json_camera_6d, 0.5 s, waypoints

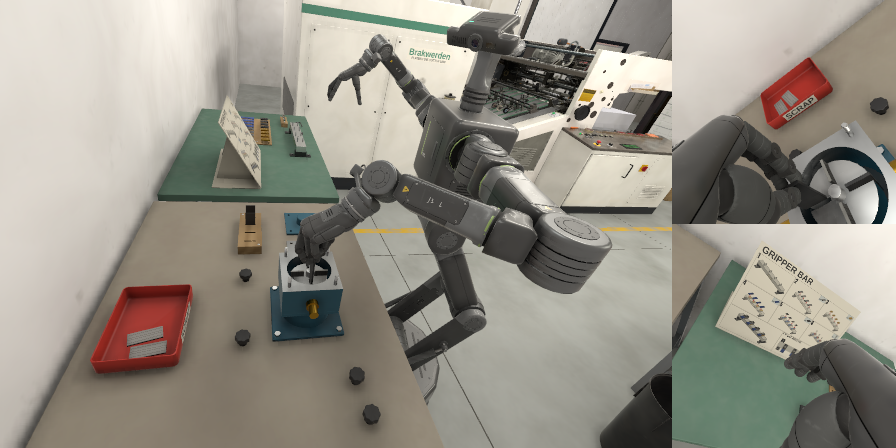R 36 -488 1268, -13 83 54, -99 -12 -5, 96, tips 15 -12 123, 21 106 124, 4 106 125, -13 107 122, -28 104 102. L -49 71 694, -19 83 53, 95 3 30, 0, tips 15 -39 124, 24 -53 126, 7 -54 125, -10 -43 56, -22 -42 51. Base. Camera 641, 13 -83 -54
{"right": {"position": [0.036, -0.488, 1.268], "rotation": [-0.022, 0.543, -0.839, -0.991, -0.121, -0.052], "gripper": 0.096, "thumb": [0.015, -0.012, 0.123], "index": [0.021, 0.106, 0.124], "middle": [0.004, 0.106, 0.125], "ring": [-0.013, 0.107, 0.122], "little": [-0.028, 0.104, 0.102]}, "left": {"position": [-0.049, 0.071, 0.694], "rotation": [-0.238, -0.563, 0.792, 0.952, 0.026, 0.305], "gripper": 0.000, "thumb": [0.015, -0.039, 0.124], "index": [0.024, -0.053, 0.126], "middle": [0.007, -0.054, 0.125], "ring": [-0.010, -0.043, 0.056], "little": [-0.022, -0.042, 0.051]}, "base": [0.000, 0.000, 0.000]}

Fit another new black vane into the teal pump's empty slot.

{"right": {"position": [0.036, -0.488, 1.267], "rotation": [-0.023, 0.544, -0.839, -0.991, -0.121, -0.051], "gripper": 0.096, "thumb": [0.015, -0.012, 0.123], "index": [0.021, 0.106, 0.124], "middle": [0.004, 0.106, 0.125], "ring": [-0.013, 0.107, 0.122], "little": [-0.028, 0.104, 0.102]}, "left": {"position": [-0.051, 0.081, 0.700], "rotation": [-0.237, -0.571, 0.786, 0.955, 0.012, 0.297], "gripper": 0.000, "thumb": [0.018, -0.053, 0.119], "index": [0.022, -0.044, 0.123], "middle": [0.006, -0.047, 0.122], "ring": [-0.010, -0.043, 0.056], "little": [-0.022, -0.042, 0.050]}, "base": [0.000, 0.000, 0.000]}
